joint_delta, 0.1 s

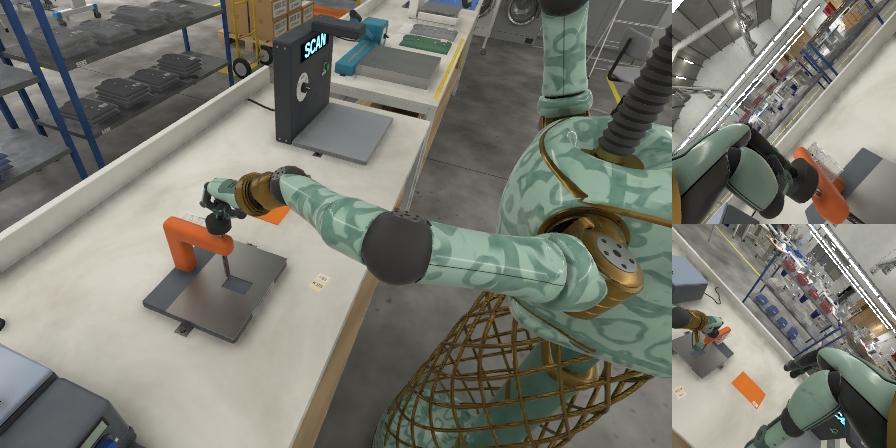R joints 157 9 85 46 112 110 -140, 343 -76 549, 0 0 -100, 100 0 0, 81, tips 13 -10 103, 18 89 104, 3 90 105. L joints 105 30 60 75 53 35 -108, 595 150 207, 34 -3 -94, -94 6 -34, 0, tips 17 -37 68, 14 -40 105, 5 -36 63. Torso joints 775. Camera 257 555 659, 22 -71 -67, -93 -36 8

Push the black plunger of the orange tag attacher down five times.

R502498500496500502498500 L551497493496591514432500t500500500i500503499m500500500
